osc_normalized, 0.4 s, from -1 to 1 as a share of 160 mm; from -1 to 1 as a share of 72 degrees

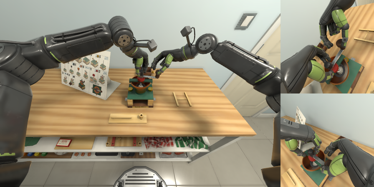R 540 -82 226, -22 60 -77, 94 34 0, 37, tips 15 21 124, 24 73 125, 6 73 126, -10 41 66, -22 39 59. L 529 -5 216, -1 1 -100, -86 50 1, 30, tips 16 -24 124, 24 -69 126, 6 -70 125, -10 -40 65, -22 -39 58. Base. Head 0 46. Camera 105 -1 498, 70 0 -72, 0 -100 0

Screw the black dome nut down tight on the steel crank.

[0.000, -0.005, 0.000, 0.000, 0.000, 0.000, 0.24, 0.000, 0.000, 0.000, 0.000, 0.000, 0.000, 0.000, 0.000, 0.000, 0.000, 0.000, 0.000, 0.000, 0.000, 0.000, 0.002, -0.010, 0.000, 0.002, -0.005, 0.284, 0.38, 0.000, 0.000, 0.000, 0.000, 0.000, 0.000, 0.000, 0.000, 0.000, 0.000, 0.000, 0.000, 0.000, 0.000, 0.000, 0.000, 0.000, 0.000, 0.000, 0.000]
